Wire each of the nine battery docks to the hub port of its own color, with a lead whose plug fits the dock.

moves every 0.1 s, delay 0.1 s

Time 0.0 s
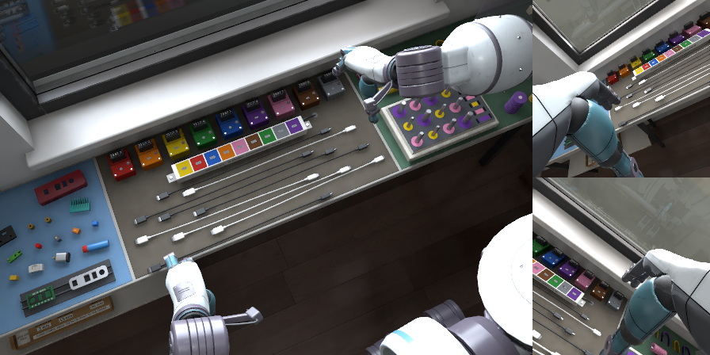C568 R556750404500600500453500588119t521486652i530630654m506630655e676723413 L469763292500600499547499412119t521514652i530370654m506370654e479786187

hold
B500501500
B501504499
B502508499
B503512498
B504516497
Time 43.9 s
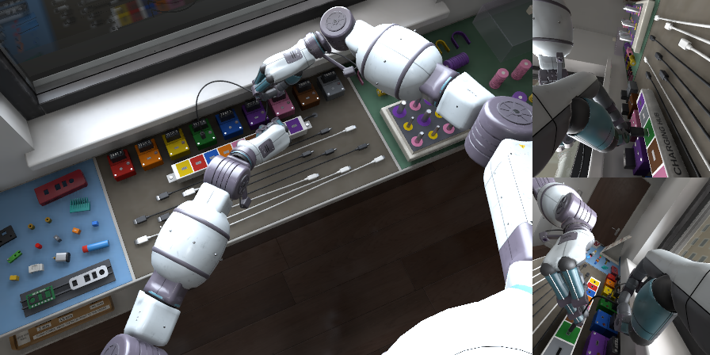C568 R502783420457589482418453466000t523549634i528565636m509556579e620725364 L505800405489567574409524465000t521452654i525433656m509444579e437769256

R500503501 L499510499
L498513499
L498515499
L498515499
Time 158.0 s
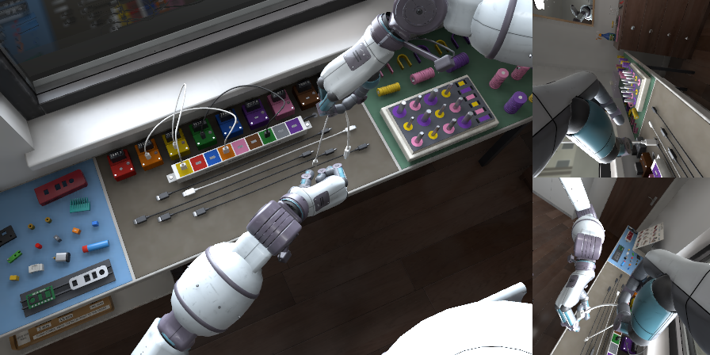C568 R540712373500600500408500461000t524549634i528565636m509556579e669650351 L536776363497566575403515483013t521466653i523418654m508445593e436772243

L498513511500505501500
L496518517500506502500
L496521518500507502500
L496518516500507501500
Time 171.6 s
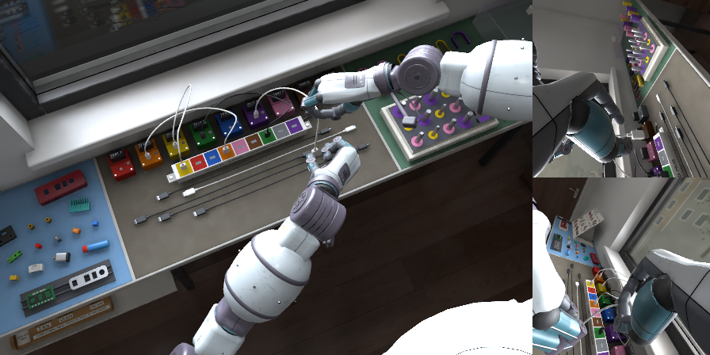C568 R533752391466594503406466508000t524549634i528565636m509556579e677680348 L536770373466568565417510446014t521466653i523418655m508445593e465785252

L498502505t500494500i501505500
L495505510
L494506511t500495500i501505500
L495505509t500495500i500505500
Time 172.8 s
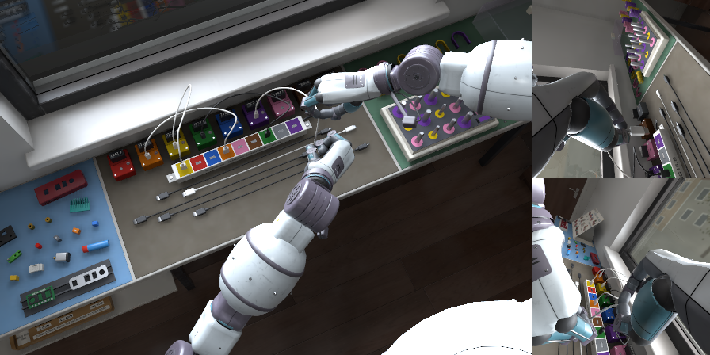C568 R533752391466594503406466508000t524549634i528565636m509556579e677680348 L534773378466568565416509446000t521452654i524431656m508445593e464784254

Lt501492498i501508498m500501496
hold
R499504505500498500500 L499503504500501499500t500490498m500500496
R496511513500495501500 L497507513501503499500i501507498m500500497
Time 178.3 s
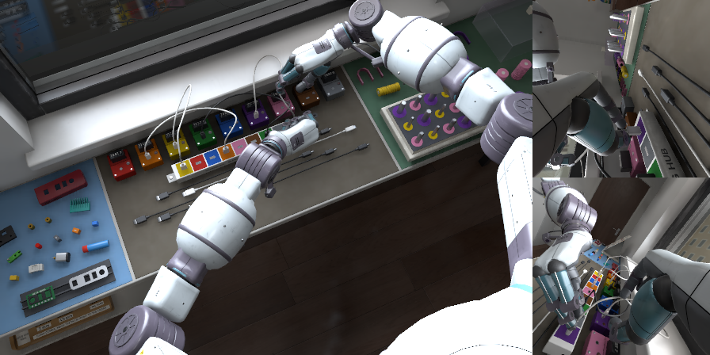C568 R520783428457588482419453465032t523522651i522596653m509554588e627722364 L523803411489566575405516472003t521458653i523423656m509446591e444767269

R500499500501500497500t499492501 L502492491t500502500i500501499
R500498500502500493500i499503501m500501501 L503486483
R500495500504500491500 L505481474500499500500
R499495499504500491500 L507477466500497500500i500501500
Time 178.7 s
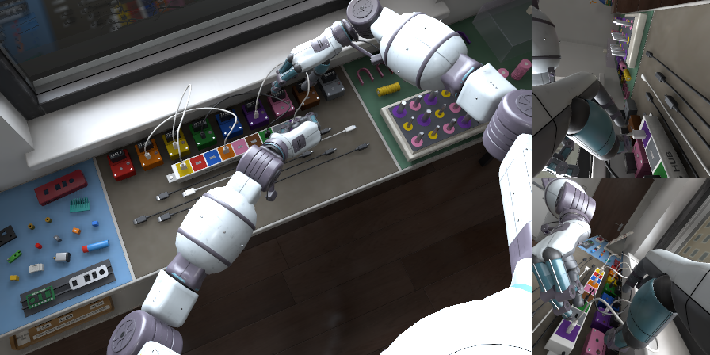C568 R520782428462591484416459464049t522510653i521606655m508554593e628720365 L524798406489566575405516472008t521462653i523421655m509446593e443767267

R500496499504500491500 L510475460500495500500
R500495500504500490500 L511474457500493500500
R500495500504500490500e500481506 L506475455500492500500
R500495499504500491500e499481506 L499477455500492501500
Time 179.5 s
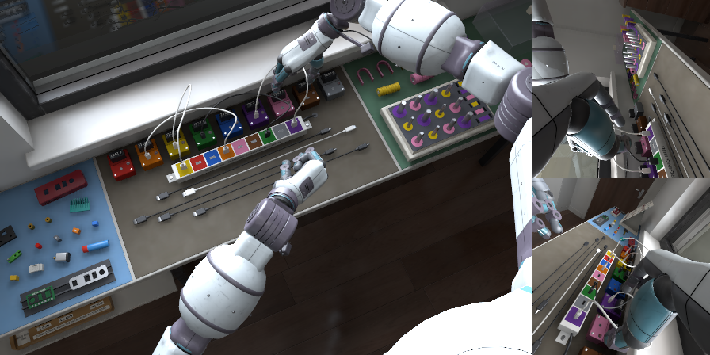C568 R521778428489599496409489461050t522510653i521606655m509555593e628706369 L520780370476566572412516456007t521462653i523422655m509446593e444779239

R502482501 L455497471500495500500
R503476501501500498500 L455499471500495500500
R504474501e506485502 L456499471500496501500e474484457
R503471501e505484502 L456497471500496501500
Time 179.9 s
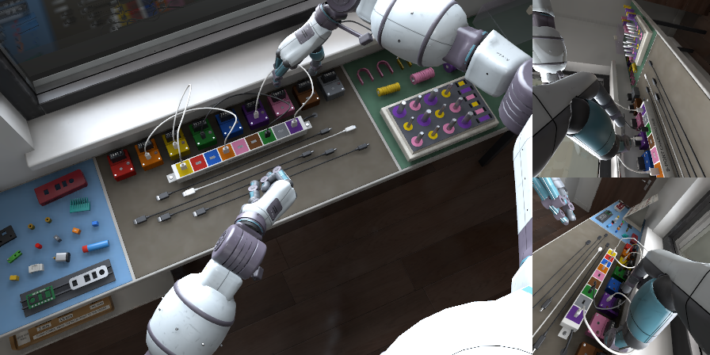C568 R522770429495600499408495461050t522510653i521606655m509555593e629701370 L501778357472566570415516450007t521462653i523422655m509446593e432774221

R504468500e506484501 L455498471500495500500
R505463498e509483500 L455498471500495500500
R506456497e511480500 L457498471500495500500
R508454495499500500500e512480499 L460498473500496500500
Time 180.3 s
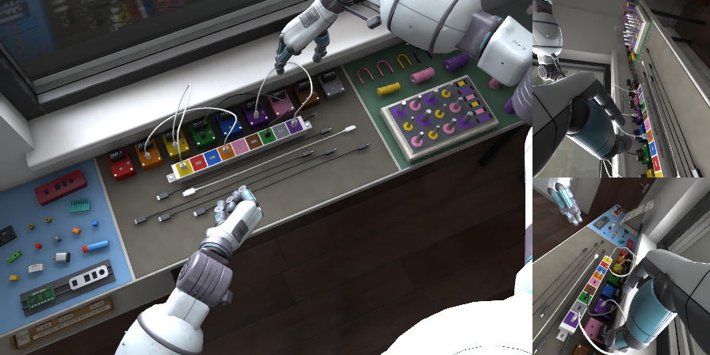C568 R524755428495600499408495461050t522510653i521606655m509555593e632693370 L482777345467566568418516445007t521462653i523422655m509446593e421764202

R507461495e510483499 L468499479500497501500
R505472496e506487499 L477498485500497501500
R502488499 L488501492
R501496501
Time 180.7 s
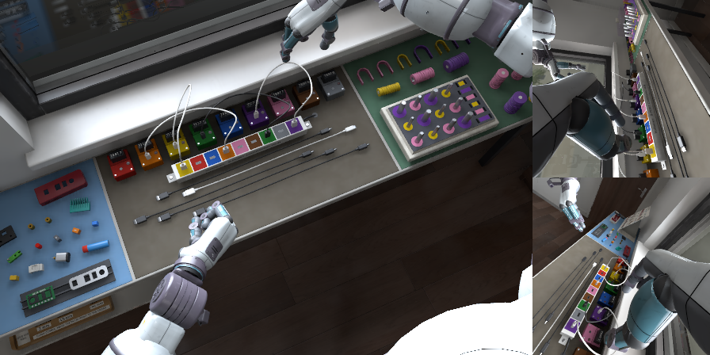C568 R527740426495600499408495461050t522510653i521606655m509555593e636686370 L469776336464566566421516441007t521462653i523422655m509446593e413752188

R500501501
hold
hold
hold
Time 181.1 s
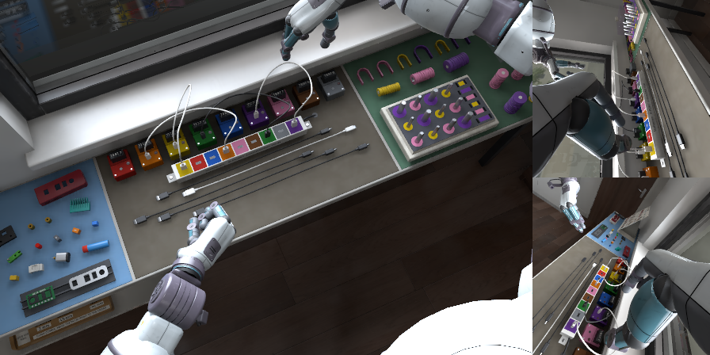C568 R527740426495600498408495461050t522510653i521606655m509555593e637685370 L469776336464566566421516441007t521462653i523422655m509446593e413752187

R500500499
R501501498 L500500499
hold
hold
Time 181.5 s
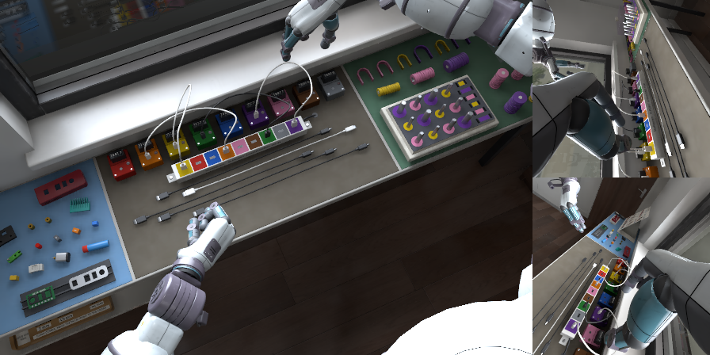C568 R527740426495600498408495461050t522510653i521606655m509555593e637685369 L469776336464566566421516441007t521462653i523422655m509446593e413752187

hold
R499502490500504500500t500502498i500499500 L492500495t500502500i500498500
R498504479500509500500t500507491i500495494 L484499489500499500500t500504500i500496500
R498506467499513500500t502511484i502492489 L476498483500498500500
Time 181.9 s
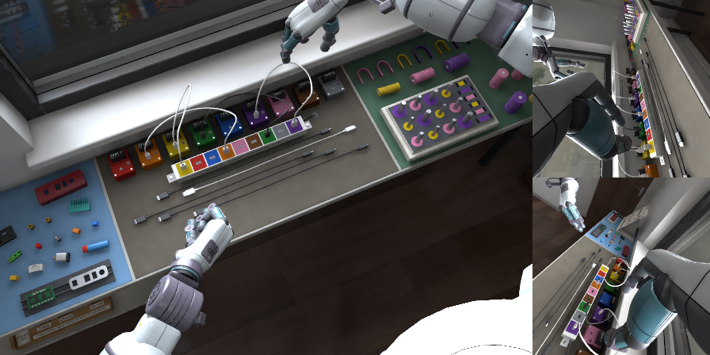C568 R527740423495600498407495465048t522512652i521605655m509555593e639686369 L466776335463566566421516441009t521463653i523421655m509446593e412750186

R498507459499516500500t502510482i503491484e534495487 L473498480500497500500
R498509455499518500500t502508488i503492486e534492486 L475498483500497500500
R497509455499519500500t501508495i502491492e531491486 L482499489
R496511457499519500500t500509499i501491497e525492488 L491500495
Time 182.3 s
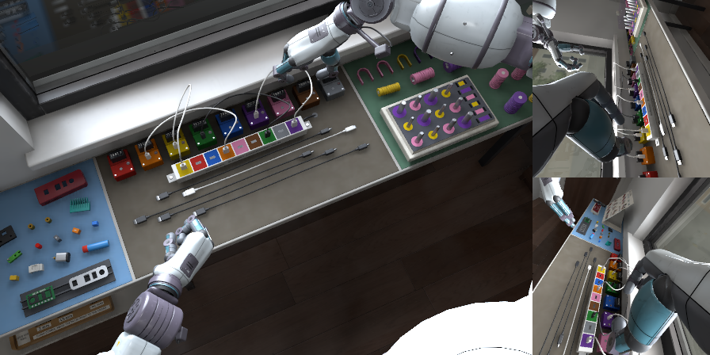C568 R526744406496600499401496488028t524525634i524592637m509555593e652684364 L456775327461566565423516438013t521466653i523418655m509446593e408739176

R494513460499519500500t500510499i501491499e518493491 L497500499
R492517464498518501500t500505500i501490500e511495494
R490519468498518501500t500503500i501495500e504498498
R487524472498519500500t500505500i501495500
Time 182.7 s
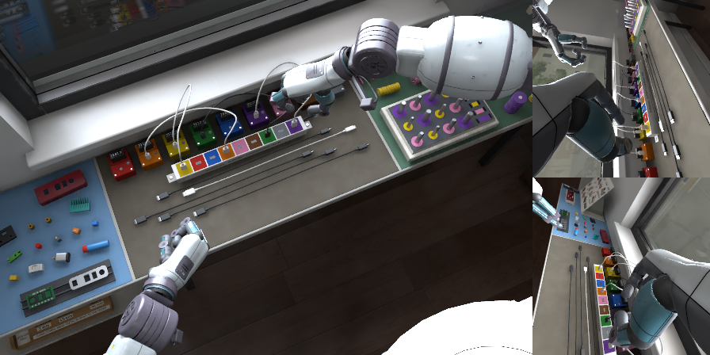C568 R523750390495600498401496516013t524534633i526580636m509555593e660680360 L455775327461566565423516438013t521466653i523418655m509446593e407736174

R485528476499519500500t500496499i500498499
R482531482499519500500t501499499i501494498m500500498
R480535486499519500500t500499500i500498500m499500500
R479539488499519500500t500503501m500500501
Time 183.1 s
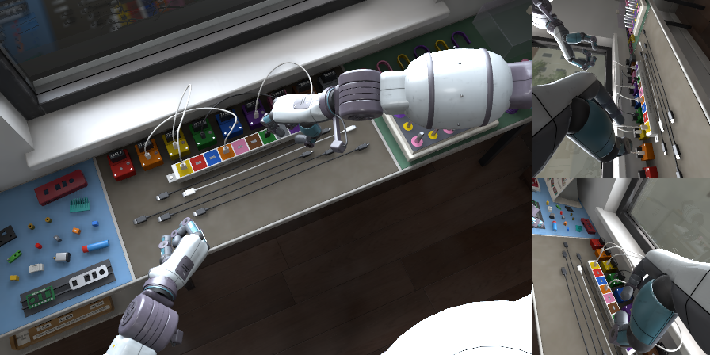C568 R516762380495600498410497543011t525534633i527576634m509555592e656684362 L455775326461566565423516438013t521466653i523418655m509446593e407736174

R478539491500519500500t500504500
R477540492500519499500t500505500e468534508
R477541492500519499500t500503499i501497499m500500499e465535506
R477541492500519499500t499500500i500501500m499500500e464537504
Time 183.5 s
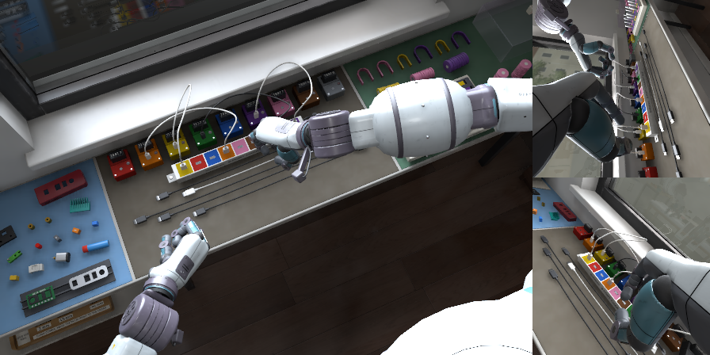C568 R507779376495600498425498566006t525539633i526576635m509555593e644698365 L455775327461566564423516438013t521466653i523418655m509446593e407736174

R478542491499519499500t500501500i500501500e463539502
R478541492499519499500e462539500
R478541492500519499500e461538497
R481542493500516499500t500501500m501500500e464536494
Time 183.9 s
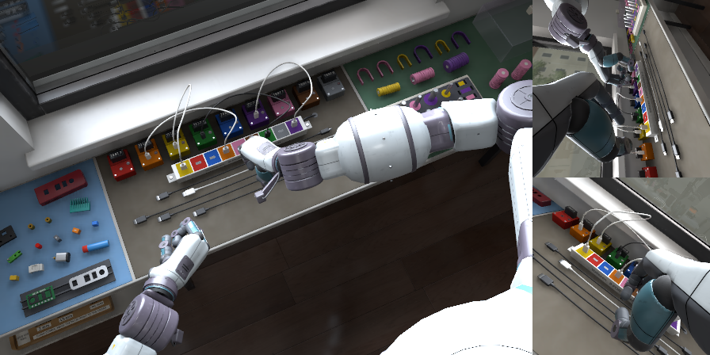C568 R497796372495600497446500584005t524540633i527576635m508555593e629714366 L455775327461566564423516438013t521466653i523418655m509446593e407736174

R485542494500513499500e471532492
R492537497501508500500e481525492
R497528499501504500500
R500515500
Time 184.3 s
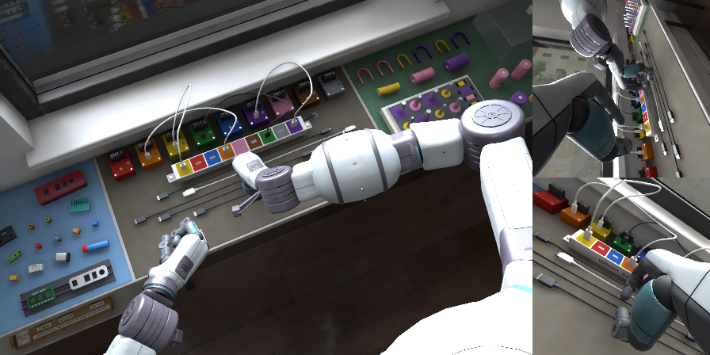C568 R491812370495600498460500592005t524540633i527576635m509555593e617727364 L454775327461566564423516438013t521466653i523418655m509446593e407736174

R500505500
hold
R500501500
hold
hold
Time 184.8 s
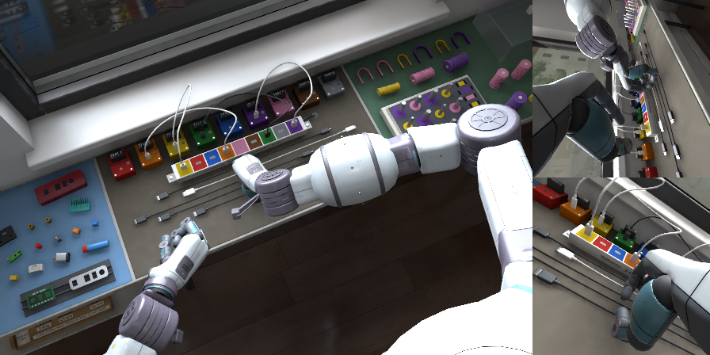C568 R491815370495600498461500592005t524540633i527576635m509555593e616730363 L455775327461566565423516438013t521466653i523418655m509446593e407736174

R501500501
hold
hold
hold
R501506496500501500500
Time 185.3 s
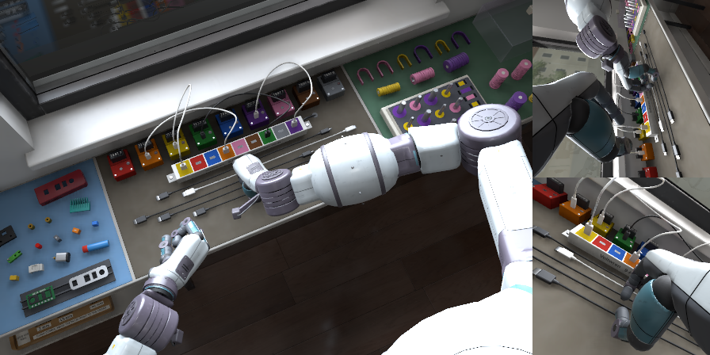C568 R492815371495600498461500592005t524540633i527576635m509555593e616730363 L455775327461566565423516438013t521466653i523418655m509446593e407736174

R502511492
R503511491500501500500
R502506494
R502505495 L500500500
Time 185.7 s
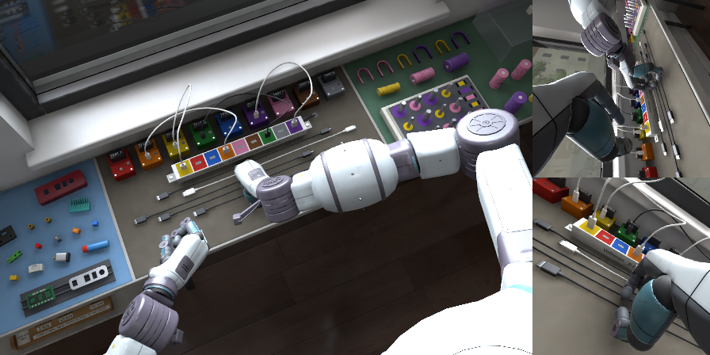C568 R492818368495600498462500593005t524540633i527576635m509555593e616732361 L455775327461566565423516438013t521466653i523418655m509446593e407736174

R502505495
R501503497
hold
hold
